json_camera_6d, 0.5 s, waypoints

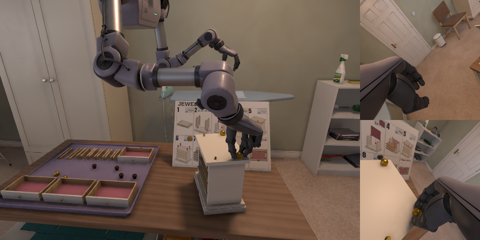R 173 96 596, 2 94 35, 85 -20 48, 19, tips 15 30 125, 22 63 126, 5 64 125, -11 40 66, -27 38 59. L 299 -300 1191, 14 91 38, -95 1 32, 25, tips 15 -27 124, 22 -67 125, 5 -66 125, -13 -67 122, -32 -68 110. Base. Camera 1329, -2 -94 -35
{"right": {"position": [0.173, 0.096, 0.596], "rotation": [-0.519, -0.288, 0.805, 0.854, -0.197, 0.481], "gripper": 0.019, "thumb": [0.015, 0.030, 0.125], "index": [0.022, 0.063, 0.126], "middle": [0.005, 0.064, 0.125], "ring": [-0.011, 0.040, 0.066], "little": [-0.027, 0.038, 0.059]}, "left": {"position": [0.299, -0.300, 1.191], "rotation": [-0.288, 0.404, -0.868, -0.948, 0.009, 0.318], "gripper": 0.025, "thumb": [0.015, -0.027, 0.124], "index": [0.022, -0.067, 0.125], "middle": [0.005, -0.066, 0.125], "ring": [-0.013, -0.067, 0.122], "little": [-0.032, -0.068, 0.110]}, "base": [0.000, 0.000, 0.000]}

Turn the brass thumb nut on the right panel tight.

{"right": {"position": [0.173, 0.098, 0.598], "rotation": [-0.301, -0.322, 0.898, 0.954, -0.116, 0.278], "gripper": 0.000, "thumb": [0.016, 0.038, 0.123], "index": [0.022, 0.055, 0.125], "middle": [0.005, 0.058, 0.125], "ring": [-0.011, 0.040, 0.065], "little": [-0.027, 0.038, 0.058]}, "left": {"position": [0.298, -0.300, 1.191], "rotation": [-0.288, 0.404, -0.868, -0.948, 0.009, 0.318], "gripper": 0.025, "thumb": [0.015, -0.027, 0.124], "index": [0.022, -0.067, 0.126], "middle": [0.005, -0.066, 0.125], "ring": [-0.013, -0.067, 0.122], "little": [-0.032, -0.068, 0.110]}, "base": [0.000, 0.000, 0.000]}
